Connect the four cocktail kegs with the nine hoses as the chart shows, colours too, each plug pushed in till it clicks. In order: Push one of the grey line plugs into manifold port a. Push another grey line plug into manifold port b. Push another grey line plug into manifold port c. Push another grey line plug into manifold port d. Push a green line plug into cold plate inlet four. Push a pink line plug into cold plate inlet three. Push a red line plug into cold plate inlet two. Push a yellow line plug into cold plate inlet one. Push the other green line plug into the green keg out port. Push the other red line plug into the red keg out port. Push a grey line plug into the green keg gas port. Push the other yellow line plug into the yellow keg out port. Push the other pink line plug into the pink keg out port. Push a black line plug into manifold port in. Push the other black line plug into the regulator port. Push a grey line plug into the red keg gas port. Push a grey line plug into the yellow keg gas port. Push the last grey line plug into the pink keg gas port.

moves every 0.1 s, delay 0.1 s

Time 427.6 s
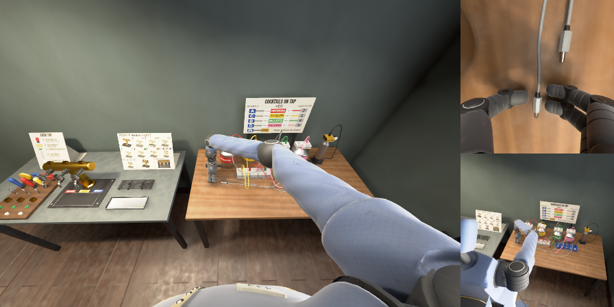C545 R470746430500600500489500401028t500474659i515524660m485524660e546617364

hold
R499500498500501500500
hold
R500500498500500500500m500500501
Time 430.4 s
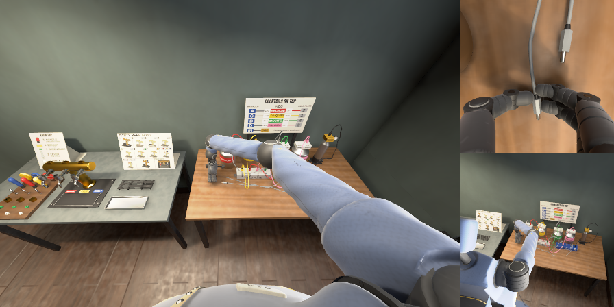C545 R470747430500600500488500401005t500483657i515505659m485516659e546617364

R499487499t500512493i500490494m500488495
R499481499t500510495i500491496m500490496
R500479499
R499485499t500511494i500491495m500489495
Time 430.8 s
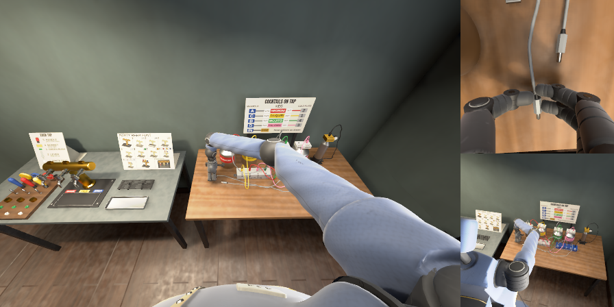C545 R470741430500600500488500401005t500483658i515506660m485517660e549615365

hold
Ri500490494
hold
hold
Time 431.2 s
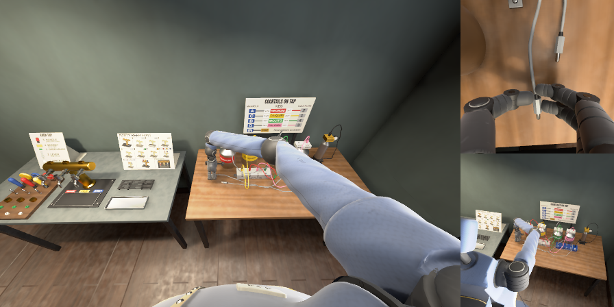C545 R470739430500600500488500401005t500483658i515505660m485517660e550614366

hold
hold
R499498498
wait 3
R498486489502497499500
R496474478503494499500
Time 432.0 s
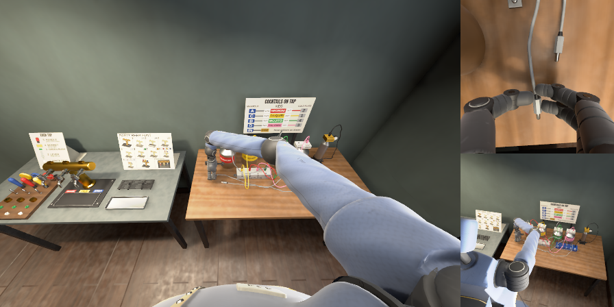C545 R470739430500600500488500401005t500483658i515505660m485517660e550614366

R497469466505491498500t500512494m500488495
R498471457507489497500t500514492i500489493m500487494e528485506
R500477450507487498500t500515491i500487492m500485493e528480507
R503485446507487498500t500516491e524484505
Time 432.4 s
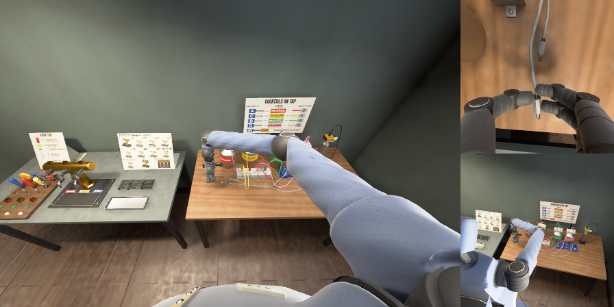C545 R469728416502600508501508400005t500483658i515505660m485517660e563609369

R505491444508486498500
R505493443509485499500i500487492
R506494444509485500500
R507493444509485500500
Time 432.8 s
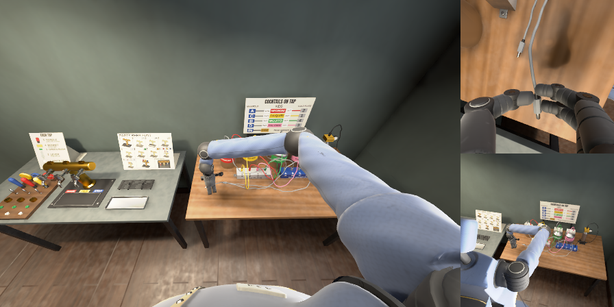C545 R471723396501598520519520404004t500484658i515505660m485517660e575605370

R508489447510485500500
R510483451510484500500
R511475458510484500500
R512467467510485500500
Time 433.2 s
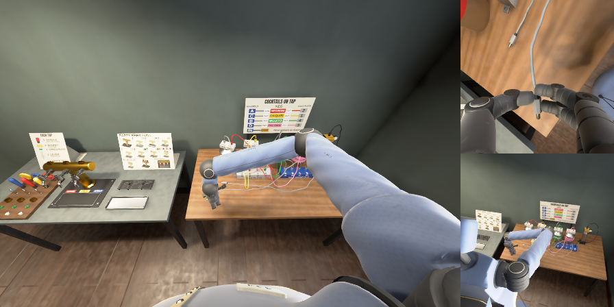C545 R475718371492593536543536417004t500484658i515505660m485517660e582605369

R513461479511485500500e521477504
R514458489511485499500
R514455499511486498500
R513456504512487498500
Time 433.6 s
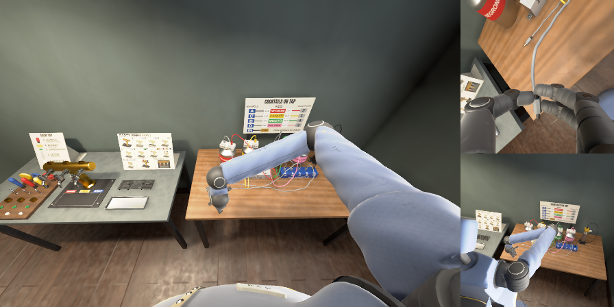C545 R481702362482586548560549436004t500484658i515505660m485517660e590596371

R514458510513487497500
R514461515514488496500e532473497
R514465522515489494500e534476495
R514469527515490493500e538479490
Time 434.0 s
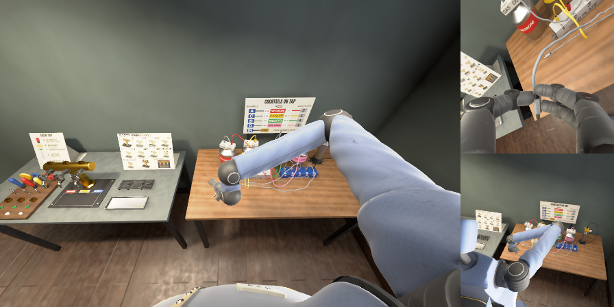C545 R488684367474576560572556459004t500484658i515505660m485517660e601584371

R514473530515492492500e538480490
R514477532516493492500e533473490
R513479533516495491500e521467495
R513479534515497490500e511466499
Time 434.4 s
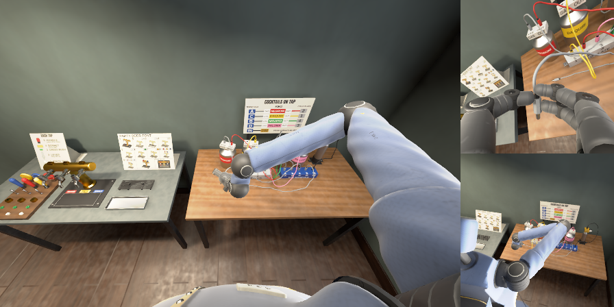C545 R494673381474564572582554482004t500484658i515505660m485517660e613574368

R511479534515499489500e502474501
R511481533515500488500
R510483531514502488500
R509483530512504488500
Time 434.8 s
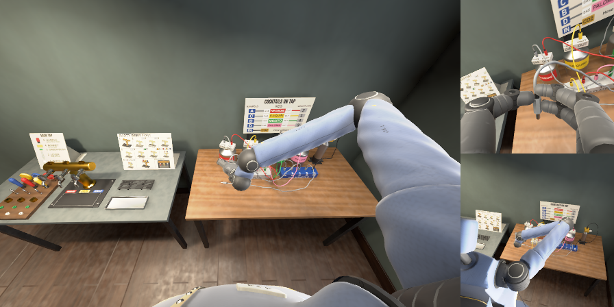C545 R501665398481550584591542495004t500484658i515505660m485517660e616567367

R512487531512506488500e513547487
R513486533513507488500e501530493
R510486535512509488500e493523498
R510489536511510488500e489521500
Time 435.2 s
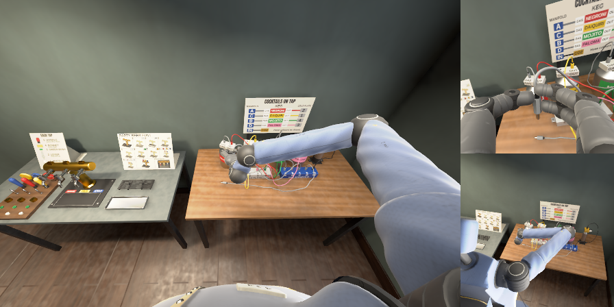C545 R507658413496537593596526494004t500484658i515505660m485517660e622587361

R510493537511511488500e482513504
R510496539511512489500e477510508
R513501541510513489500
R513507542510514490500
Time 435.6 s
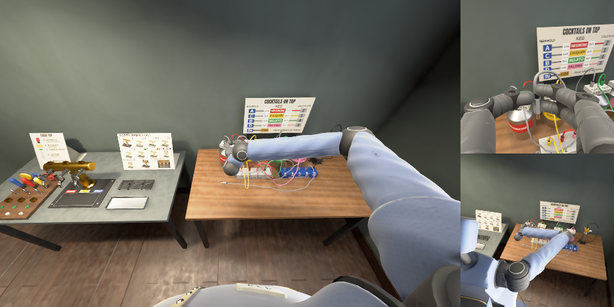C545 R514655431517522596597510480004t500484658i515505660m485517660e618597361

R513510544510514491500
R511511547509515492500
R510510549507512494500
R508508550504506497500
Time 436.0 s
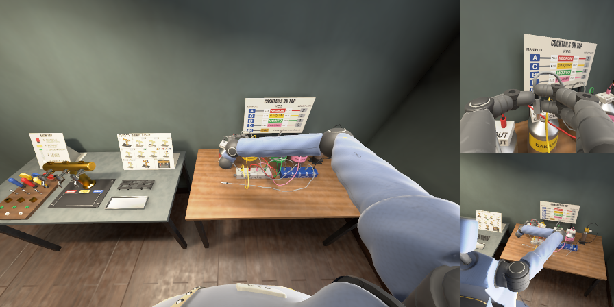C545 R521659451540506592592501460004t500484658i515505660m485517660e603602364

R508503550502502499500
R506502547
R505502541499500501500
R504502534
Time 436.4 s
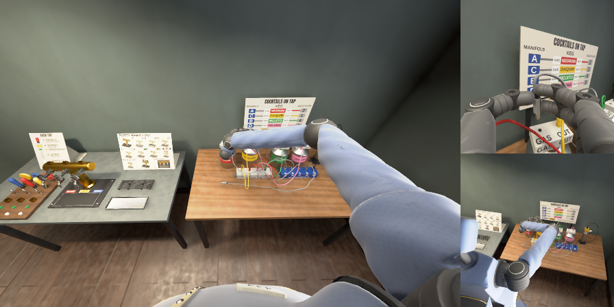C545 R526663473546500589589500454004t500484658i515505660m485516660e589594371

R502502526
R500503518
R500502509
hold
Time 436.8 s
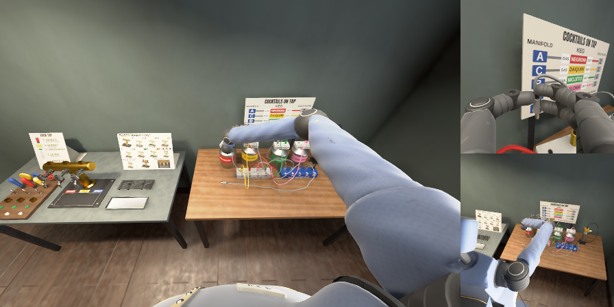C545 R528664484546500589589500454003t500484658i515505660m485516660e580587374

Rt500514492i500488493m500486493
Rt500511494i500490495m500489495
hold
R498498499i500490494
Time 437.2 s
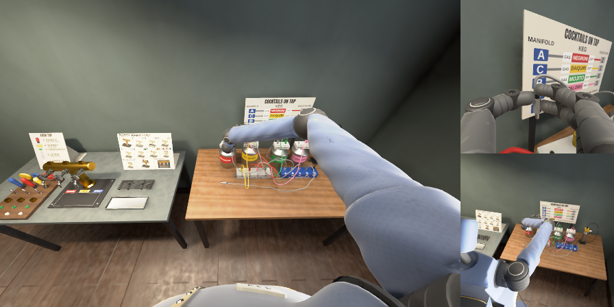C545 R528665486546501589589500454004t500484658i515505660m485516660e579586374

hold
hold
hold
hold
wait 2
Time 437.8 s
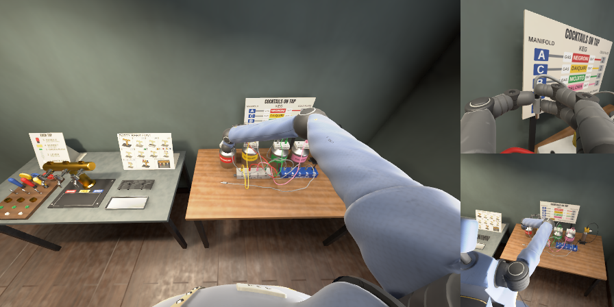C545 R528665486546501589589500454004t500484658i515505660m485516661e579586374

hold
hold
hold
hold
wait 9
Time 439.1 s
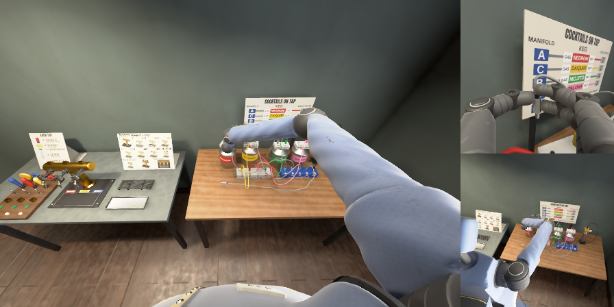C545 R528665486546501589589500454004t500484658i515505661m485516661e579586374

hold
hold
hold
hold
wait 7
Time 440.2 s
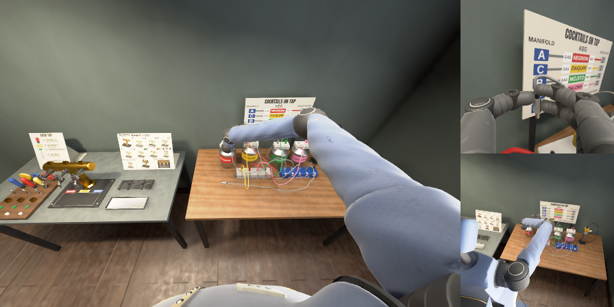C545 R528665486546501589589500454004t500484658i515505661m485516661e579586374

hold
hold
hold
hold
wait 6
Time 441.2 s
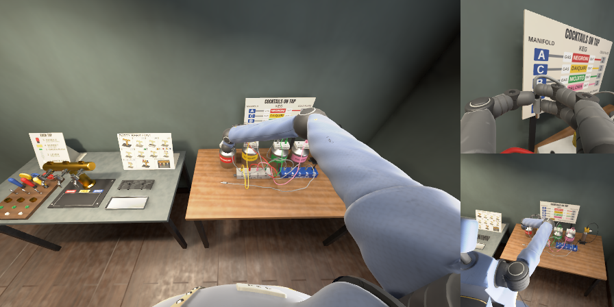C545 R528665486546501589589500454004t500484658i515505661m485516661e579586374

hold
hold
hold
hold
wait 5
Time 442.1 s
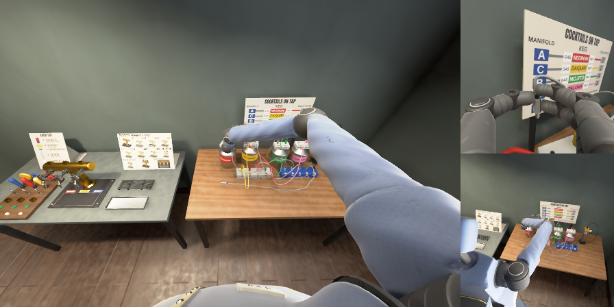C545 R528665486546501589589500454004t500484658i515505661m485516661e579586374

hold
hold
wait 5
R500506498500500501500
R501513497500500502500
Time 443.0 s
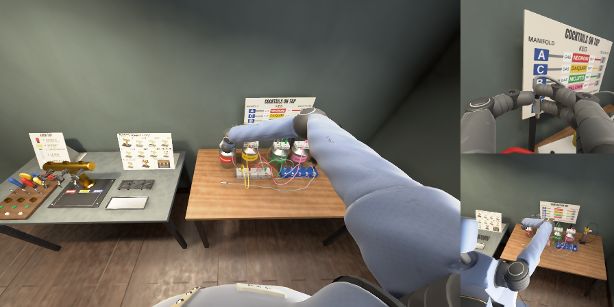C545 R528665486546501589589500454004t500484658i515505661m485516661e579586374

R501516496499500503500
R502515496499500503500t500512493i500489493m500487493
R505514494499499503500t500512494i500490494m500488494
R506513491499499503500
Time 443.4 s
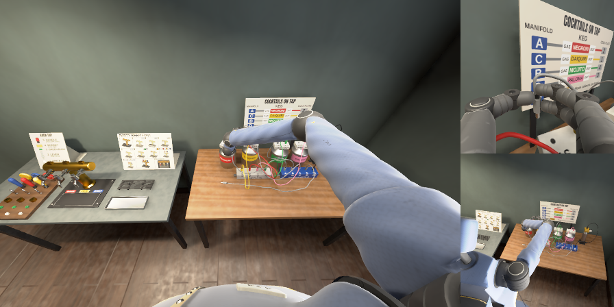C545 R529673485546504589589504454004t500484658i515505661m485516661e579589374

R508511489499500504500t500513493i500489493m500487493
R508509487499500503500t500514492i500487492m500486493
R508506487499500502500t500516491i500486491m500484492
R506504488500500502500
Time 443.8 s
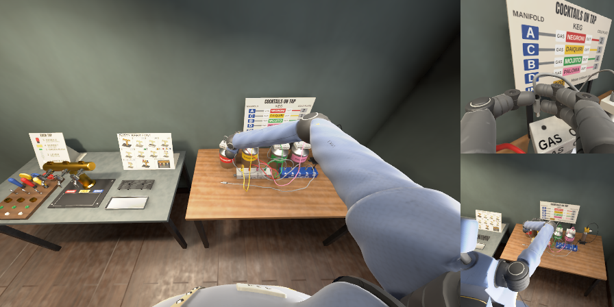C545 R533678481545508589589507454003t500485658i515505661m485516661e583590373

R503502493
hold
Ri500485491
R499498498
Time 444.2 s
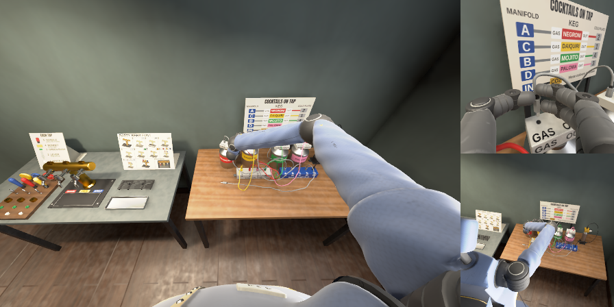C545 R534679479545509589588509454003t500485658i515505661m485516661e586591372

hold
hold
hold
R500502498496499502500e504496500
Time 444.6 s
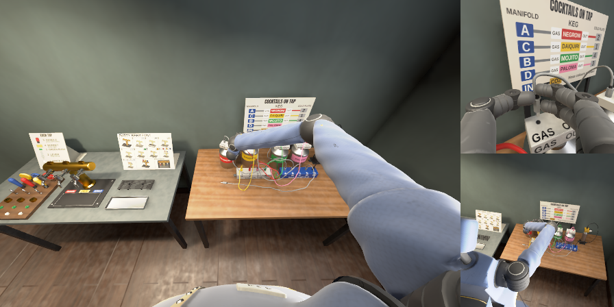C545 R534679479545509589588509454003t500485658i515505661m485516661e586591372

R500506498493499503500
R501506498495499502500
R499505498
R498504499
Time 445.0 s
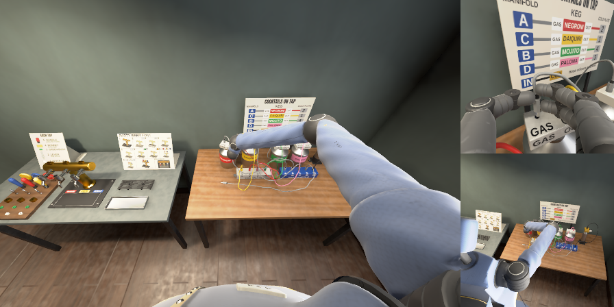C545 R535682479544517588588509454003t500485658i515505661m485516661e589591372

R498505498
R499506498
R500507498
R500508498
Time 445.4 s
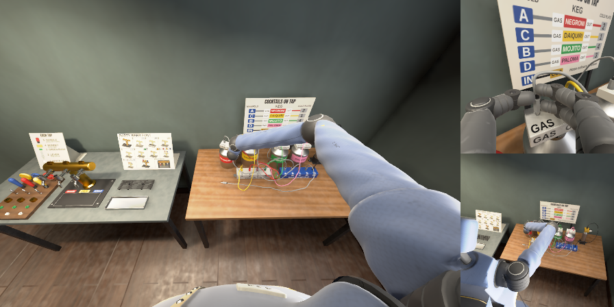C545 R535684479544517588588509454003t500485658i515505661m485515661e588591372

R499508498
R499510497
R499511498
R499509498
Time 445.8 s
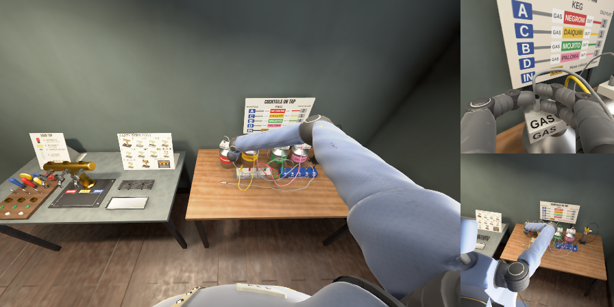C545 R535687480544517588588509454003t500485658i515504661m485515661e586592373

hold
R500503498
R500499498
R499499498
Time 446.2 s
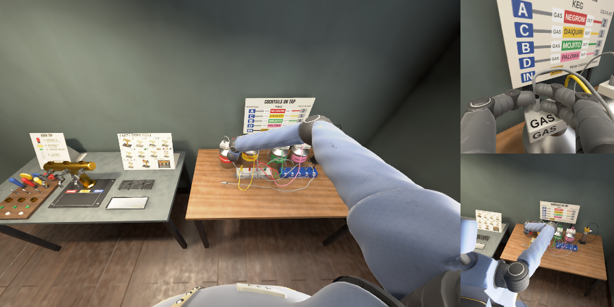C545 R535687480544517588588509454003t500485658i515504661m485515661e586592373

R499499498
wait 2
R499499497t500514491i500488491m500486492
Rt500505496i500501496m500495495
R499499497t500493501i500511499m500505498
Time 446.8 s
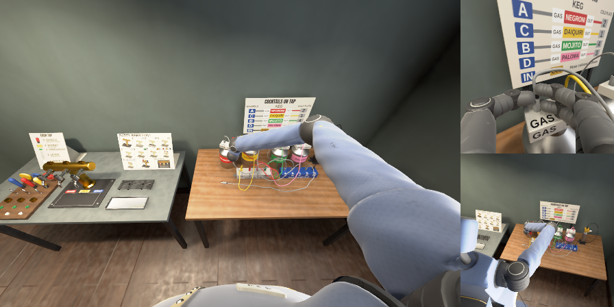C545 R535687479544517588589509454003t500485658i515504661m485515661e586592372

R498498496t500490501i500518500m500509499
R495494490t500489501i500518499m500510500
R493490484t500491501i500513500m500506501
R491486479t500493500i500505500
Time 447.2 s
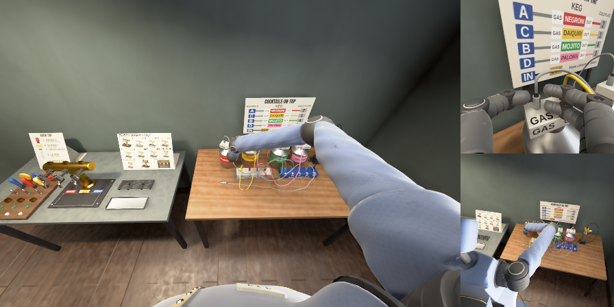C545 R534686476544517588589509454025t500475659i515522660m485524660e588593371

R489483475
R489483473499500501500i500499500
R491483473498501502500t500499500
R493483472496501502500t500501500
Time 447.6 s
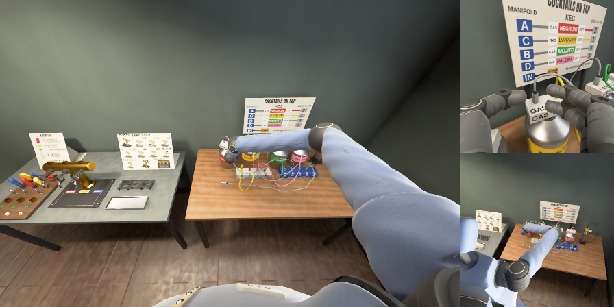C545 R530679466543520588589509454032t500470659i515525660m485525660e596598368

R493484471494500502500t500502500
R494484472493500503500t500503500
R494484472493500504500t500503500e522536476
R493484471493500504500
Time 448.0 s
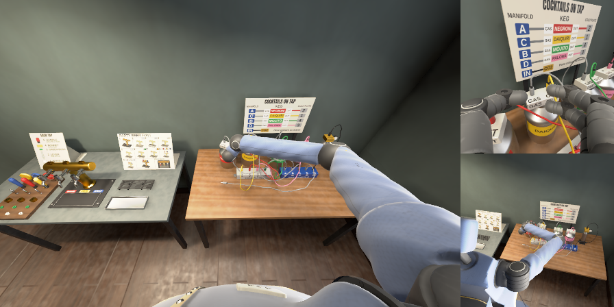C545 R528673455543531585588509453030t500472659i515524660m485525660e607614358

R493484472494500503500
R493485473495500503500
R494486475496500502500
R496491484
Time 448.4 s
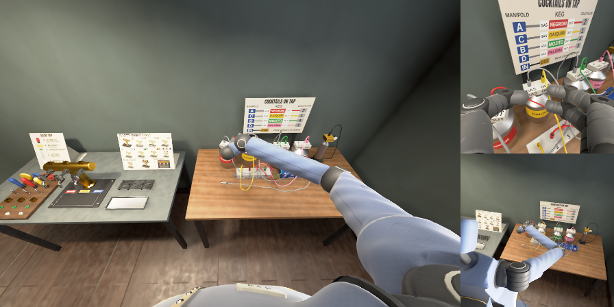C545 R526667443540543581587509452028t500474659i515524660m485525660e612635344

R497496494500500500500
hold
hold
hold
